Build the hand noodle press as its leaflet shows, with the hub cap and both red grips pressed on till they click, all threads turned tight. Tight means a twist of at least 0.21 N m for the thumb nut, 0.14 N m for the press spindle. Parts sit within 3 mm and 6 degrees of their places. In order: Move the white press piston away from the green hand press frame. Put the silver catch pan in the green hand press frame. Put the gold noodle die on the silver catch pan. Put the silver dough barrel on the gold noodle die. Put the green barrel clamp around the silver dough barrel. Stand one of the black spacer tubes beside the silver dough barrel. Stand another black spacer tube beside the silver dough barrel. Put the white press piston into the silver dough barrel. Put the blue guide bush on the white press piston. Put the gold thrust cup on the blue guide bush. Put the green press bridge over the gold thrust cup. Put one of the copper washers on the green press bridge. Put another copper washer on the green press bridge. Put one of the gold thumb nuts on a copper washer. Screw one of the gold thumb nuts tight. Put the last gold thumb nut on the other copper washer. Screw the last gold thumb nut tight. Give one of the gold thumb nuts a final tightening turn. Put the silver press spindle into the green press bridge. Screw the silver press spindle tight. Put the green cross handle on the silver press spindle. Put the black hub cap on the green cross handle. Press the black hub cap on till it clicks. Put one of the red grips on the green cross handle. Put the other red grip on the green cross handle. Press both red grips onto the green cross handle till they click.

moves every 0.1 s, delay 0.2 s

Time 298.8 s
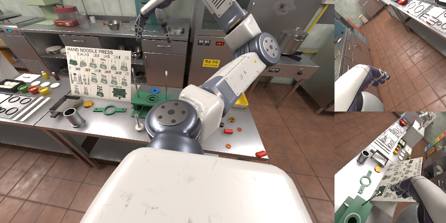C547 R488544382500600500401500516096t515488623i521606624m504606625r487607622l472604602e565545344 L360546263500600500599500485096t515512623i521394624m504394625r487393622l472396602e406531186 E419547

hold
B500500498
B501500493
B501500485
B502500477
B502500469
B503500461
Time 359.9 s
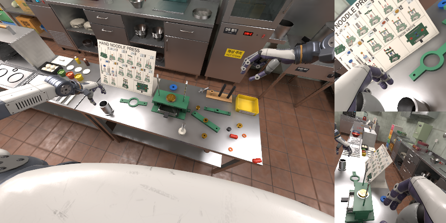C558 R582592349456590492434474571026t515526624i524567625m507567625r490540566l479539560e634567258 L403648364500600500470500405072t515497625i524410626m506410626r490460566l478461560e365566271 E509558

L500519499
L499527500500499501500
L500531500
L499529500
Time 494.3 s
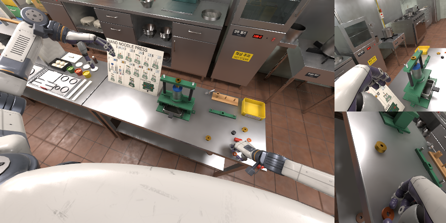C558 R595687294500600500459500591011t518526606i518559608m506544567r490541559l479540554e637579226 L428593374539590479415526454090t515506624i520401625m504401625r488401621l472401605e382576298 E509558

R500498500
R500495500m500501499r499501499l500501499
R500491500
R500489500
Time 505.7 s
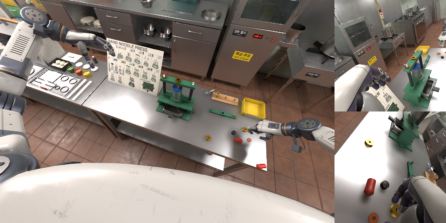C558 R622670314500600500419500558021t516522607i517571608m506544574r490540566l478539560e637578235 L428593374539590479415526454090t515506624i520401625m504401625r488401621l472401605e382576298 E509558

R500520500
R500526500
R500529500
R500527500e492515510
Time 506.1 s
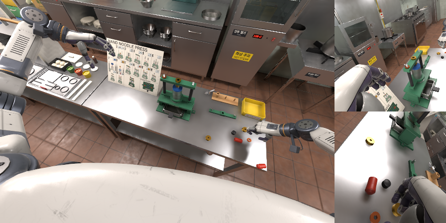C558 R622674314500600500419500558021t516522607i517571608m506544574r490540566l478539560e636580236 L428593374539590479415526454090t515506624i520401625m504401625r488401621l472401605e382576298 E509558

R500522500
R500516500
R500509500
hold
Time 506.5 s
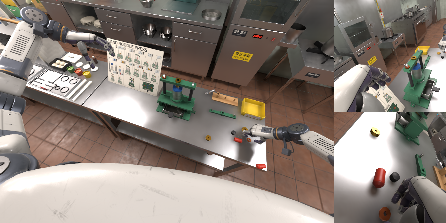C558 R622684314500600500419500558021t516522607i517571608m506544574r490540566l478539560e633586240 L428593374539590479415526454090t515506624i520401625m504401625r488401621l472401605e382576298 E509558

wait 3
R500501500
hold
R500502500
Rt501505500i501495500
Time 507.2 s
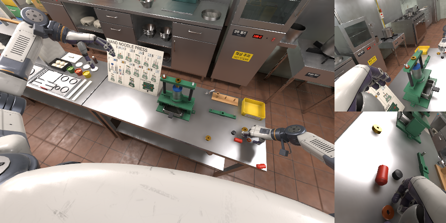C558 R622687314500600500419500558021t516522607i517571608m506544574r490540566l478539560e632588240 L428593374539590479415526454090t515506624i520401625m504401625r488401621l472401605e382576298 E509558

hold
Ri501495500
Rt500502499i500495500
Ri500495500
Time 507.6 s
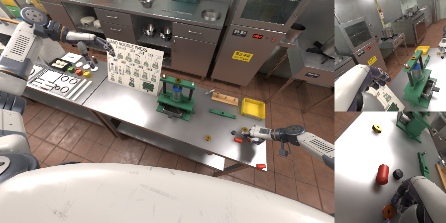C558 R622687314500600500419500558014t517526607i518567608m506544574r490540566l478539560e632588241 L428593374539590479415526454090t515506624i520401625m504401625r488401621l472401605e382576298 E509558

Rt500502500i500495500
Rt501503500i501495500
Rt501500500i500499500
R500501499t500502499i500497498m500500498r500500499l500501499
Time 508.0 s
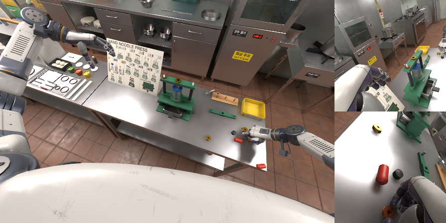C558 R622687314500600500419500558010t517527606i518562608m506544574r490540566l478539560e632588241 L428593374539590479415526454090t515506624i520401625m504401625r488401621l472401605e382576298 E509558

R500502499m500500497r500500497l501500497
Rt500504498i501496498m500500497l501501497
Rt500504499m500500497r500500497
Rm500500497r500500497l501500498
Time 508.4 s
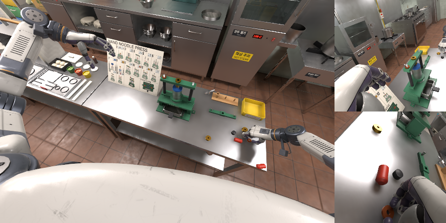C558 R622687314500600500419500558009t517528606i518562608m507544572r490540564l479539558e632588240 L428593374539590479415526454090t515506624i520401625m504401625r488401621l472401605e382576298 E509558

R499501500m500500497l500500498
Rm500500497r500500497l500500498
hold
Rm500500497r500501498l500501498
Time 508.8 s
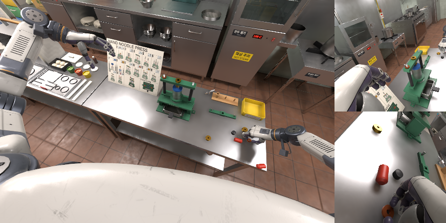C558 R622687314500600500419500558009t517529607i518563608m507544568r490540561l479540555e632588240 L428593374539590479415526454090t515506624i520401625m504401625r488401621l472401605e382576298 E509558

hold
hold
R500499500m500501499r500501499l500501499
R500496500
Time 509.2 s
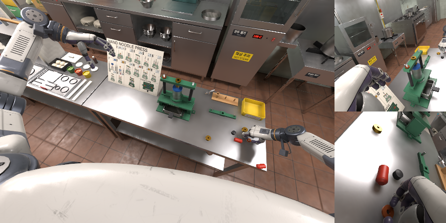C558 R622687314500600500419500558009t517529607i518563608m507544565r490541558l478540553e632588240 L428593374539590479415526454090t515506624i520401625m504401625r488401621l472401605e382576298 E509558

R500492500
R500489501
R500486500
R499482501
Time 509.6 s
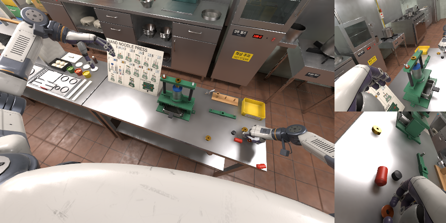C558 R622684314500600500419500558009t517529607i518563608m507545564r490541558l478541552e633587239 L428593374539590479415526454090t515506624i520401625m504401625r488401621l472401605e382576297 E509558

R496470503
R490457506
R486447509
R484443510
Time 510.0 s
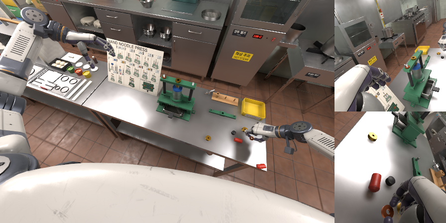C558 R620674315500600500419500558009t517529607i518563608m507545564r490541558l478541552e636580237 L428593374539590479415526454090t515506624i520401625m504401625r488401621l472401605e382576297 E509558

R483441511
R482440511
R482441511
R482441511
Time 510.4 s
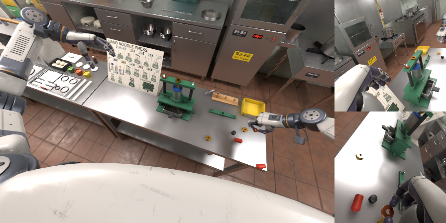C558 R614652319500600500419500558009t517529607i518562608m507545564r490541558l478541552e639570233 L428593374539590479415526454090t515506624i520401625m504401625r488401621l472401605e382576298 E509558

R482440511e503483501
R482441511
R479443513
R475445515
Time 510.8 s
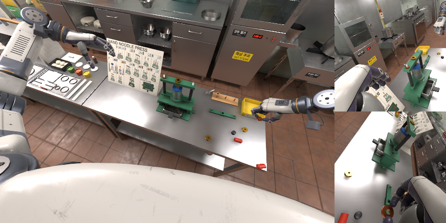C558 R607629323500600500419500558009t517529607i518562608m507545564r490541558l478541552e640564233 L428593374539590479415526454090t515506624i520401625m504401625r488401621l472401605e382576298 E509558

R468451520
R462459524
R455470528
R450480530e489506544
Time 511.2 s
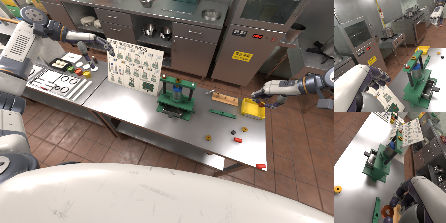C558 R596610330500600500419500558009t517529607i518562608m507545564r490541558l478541552e640564240 L428593374539590479415526454090t515506624i520401625m504401625r488401621l472401605e382576298 E509558

R447490532
R446496532
R446501532
R446502533
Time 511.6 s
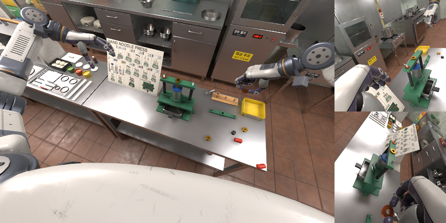C558 R577605341500600499419500558009t517529607i518562608m507545564r490541558l478541552e634567258 L428593374539590479415526454090t515506624i520401625m504401625r488401621l472401605e382576298 E509558

R446504533
R446506532e469506545
R446509532e466503544
R448513531e464505540
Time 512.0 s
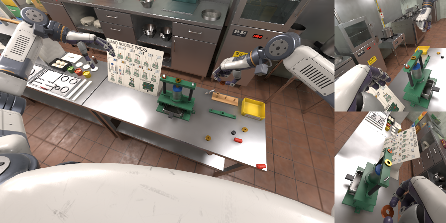C558 R556606354500600499419500558009t517529607i518562608m507545564r490541558l478541552e624571276 L428593374539590479415526454090t515506624i520401625m504401625r488401621l472401605e382576298 E509558

R451515530
R457517526501501500500
R472518517
R486517508
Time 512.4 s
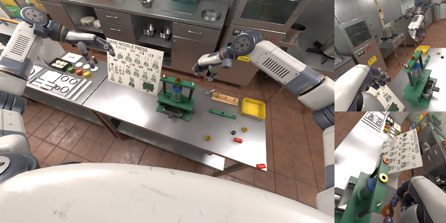C558 R538612365500600499419500558009t517529607i518562608m507545564r490541558l478541552e610573290 L428593374539590479415526454090t515506624i520401625m504401625r488401621l472401605e382576297 E509558

R497512502
hold
Rt499503497i500495499r500501500
hold
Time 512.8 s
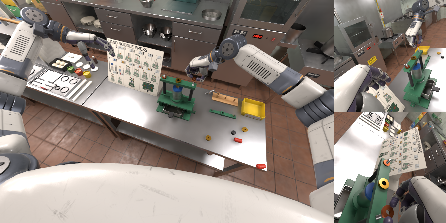C558 R534616367500600500419500559009t517529607i518562608m507545564r490541558l478541552e606575292 L428593374539590479415526454090t515506624i520401625m504401625r488401621l472401605e382576298 E509558

hold
R500501500
R501503500
R502506500
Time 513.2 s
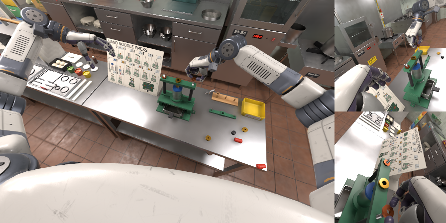C558 R534616367500600500419500559008t517530606i517563610m507545564r490542558l478541552e607575292 L428593374539590479415526454090t515506624i520401625m504401625r488401621l472401605e382576297 E509558

R501507500
R501507500
R500507500
R500507500
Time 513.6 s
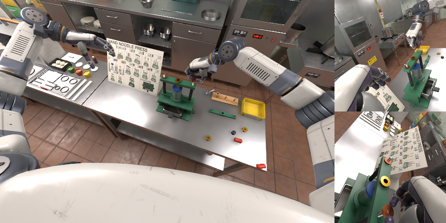C558 R535618367500600500419500559008t517530606i517563610m507545564r490542558l478541552e607576292 L428593374539590479415526454090t515506624i520401625m504401625r488401621l472401605e382576298 E509558

R500506500t500501499i501494497
R500506500
R500506500
R500507500
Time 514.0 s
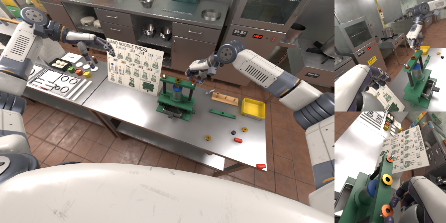C558 R535621367500600500419500559008t517530606i518562609m507545564r490542558l478541552e606577291 L428593374539590479415526454090t515506624i520401625m504401625r488401621l472401605e382576298 E509558

R499507500
R499506500
R499506500
R500506499
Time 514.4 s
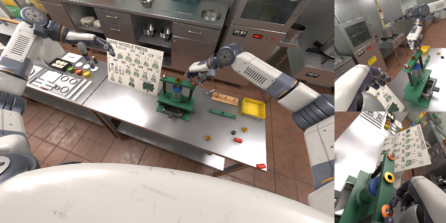C558 R535624367500600500419500559008t516530606i518562609m507545564r490542558l478541552e606579291 L428593374539590479415526454090t515506624i520401625m504401625r488401621l472401605e382576298 E509558

R500506499
R500504500
hold
hold
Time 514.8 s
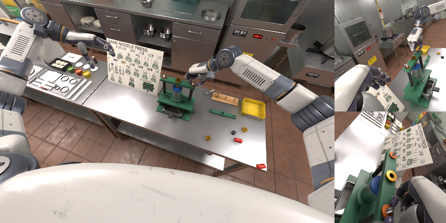C558 R535625367500600500419500559008t516530606i518562609m507545564r490542558l478541552e606579291 L428593374539590479415526454090t515506624i520401625m504401625r488401621l472401605e382576297 E509558

R500500500
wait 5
Rt500501499i500497498
Rt500501500i500499500
Rt500498500i500502500
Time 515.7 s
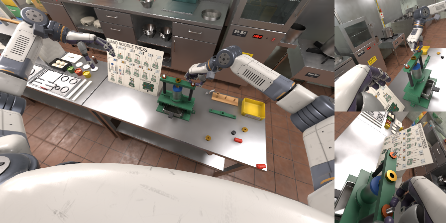C558 R535625367500600500419500559008t517530606i518562608m507545564r490542558l478541552e606580291 L428593374539590479415526454090t515506624i520401625m504401625r488401621l472401605e382576298 E509558

Rt500495500i500504500
Rt499491500i499511500m500500502r500499502l500499501
Rt500494500i499508499m500499505r500498503
Rm500500506r500497504l501497503
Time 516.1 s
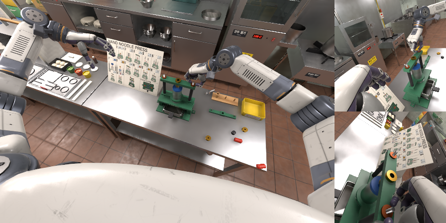C558 R535626367500600500419500559016t516525606i518567608m507545565r490542558l478541552e606580291 L428593374539590479415526454090t515506624i520401625m504401625r488401621l472401605e382576298 E509558

Rm500500506r500498503l501499506
R500497500m500500505r500500502
R500492500r500500502
R500484500r500500502l500500502
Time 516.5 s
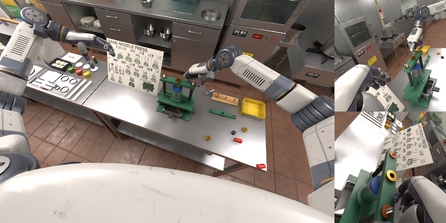C558 R535625367500600500419500559021t517522606i517572607m507544572r490539562l479539558e606580291 L428593374539590479415526454090t515506624i520401625m504401625r488401621l472401605e382576298 E509558

R500474500m500500501r500500502
R500470500
R500474500r500501501
R500484500r500501501
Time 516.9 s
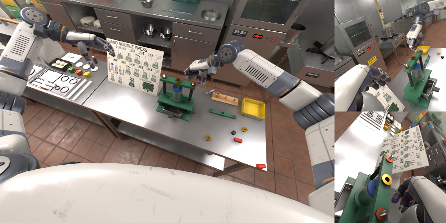C558 R535617367500600500419500559021t517522606i517572607m507544574r490539565l479539560e607576292 L428593374539590479415526454090t515506624i520401625m504401625r488401621l472401605e382576298 E509558

R500493500
hold
hold
hold
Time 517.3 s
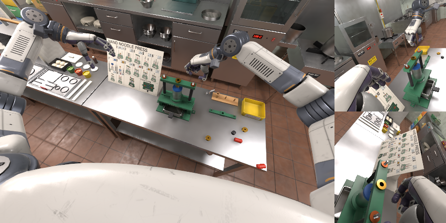C558 R535613367500600500419500559021t517522606i517572607m507544574r491540565l479539560e607574292 L428593374539590479415526454090t515506624i520401625m504401625r488401621l472401605e382576297 E509558

Rt500500501i499501502
Rt501496508i499507510
Rt502485516i498519516
Rt500473516i499525514
Rt499472508i500524505
hold
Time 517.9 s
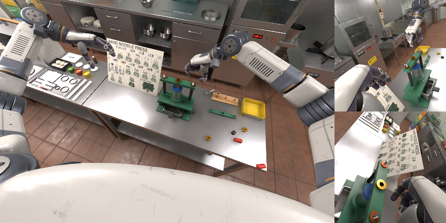C558 R535613367500600500419500559046t518507622i514592624m507544574r491540565l479539560e607574292 L428593374539590479415526454090t515506624i520401625m504401625r488401621l472401605e382576298 E509558

Rt498492499i501506499
Rt498497499
hold
hold
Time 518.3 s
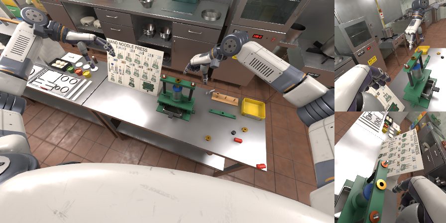C558 R535613367500600500419500559072t515488623i515606624m507544574r491540565l479539560e607574292 L428593374539590479415526454090t515506624i520401625m504401625r488401621l472401605e382576298 E509558

R502497495t500501501i500499501
R505494489500501500500t500504501i499496501
R509491482500503500500t500507502i500496501m500500499l500500499
R512490479500503500500t500504501i500497501m499500500l501500500
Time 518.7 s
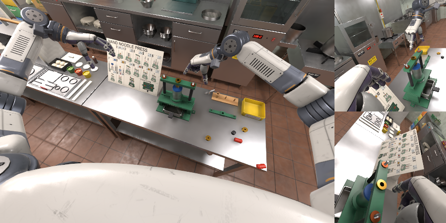C558 R535612366500600500419500559069t515490624i515603625m507544574r491540565l479539560e608574291 L428593374539590479415526454090t515506624i520401625m504401625r488401621l472401605e382576297 E509558

R513490477500503500500t500504501i500499500
R512491478500503500500t500505501i500497500m500500498r500500498l500500498
R511492479500503500500t500503500i500498500m500500501r500500501l499500500
R510493480499503500500t500502500m501500500r500500501
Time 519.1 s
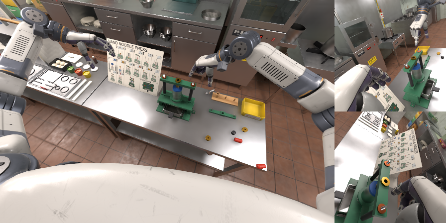C558 R539609359500600500421500562061t515495625i515598626m506544574r491540565l479539560e614573287 L428593374539590479415526454090t515506624i520401625m504401625r488401621l472401605e382576298 E509558

R510495480499503500500t500505500i500496501m500500498r499500498l500500499e515494485
R510496480499503500500t500502499i500497499m500500501r499500500l501500500
R510497481500503500500m500500501r500500501
R509498482t500502499i500500499
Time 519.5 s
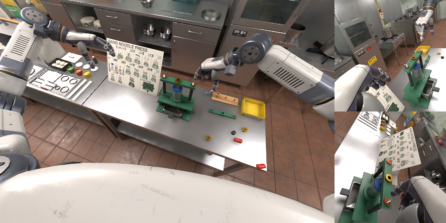C558 R544606350500600500424500565053t515501625i515593626m506544572r490540564l478539558e621571279 L428593374539590479415526454090t515506624i520401625m504401625r488401621l472401605e382576298 E509558

R509499483500502500500t500505500i500496500l500500501
R509499483500502500500
R509500483499503500500t500507501i500491501m500500497r500500497l500500498
R509502482499503500500t500505500i500496500m500500501r499500500l501500500
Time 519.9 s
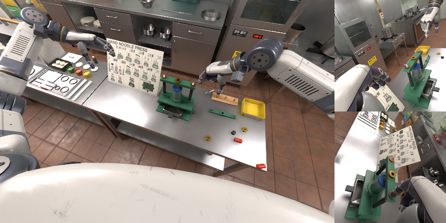C558 R547606343500600501426500568048t515504624i515590626m506544574r490540566l479539560e626570273 L428593374539590479415526454090t515506624i520401625m504401625r488401621l472401605e382576297 E509558

R510504482500503500500i500497500m500500501r500500501
R510506481500502500500t500502499i500498499l500500501
R510511480500502500500t500503500i500497500
R511517479499503500500t500504500i500496500
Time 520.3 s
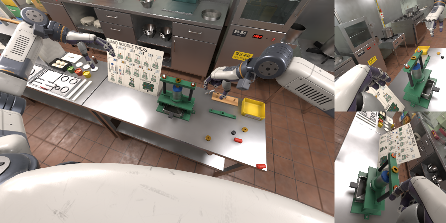C558 R551607336500600500429500570040t515509624i516584626m506544574r490540566l479539560e630570266 L428593374539590479415526454090t515506624i520401625m504401625r488401621l472401605e382576298 E509558

R512528478500504500500t500504500i500495500
R512539477500504500500t500504500
R511550478500503500500t500499500i499500500
R509556481t500504500i500496500m500500499r500500499l500500499
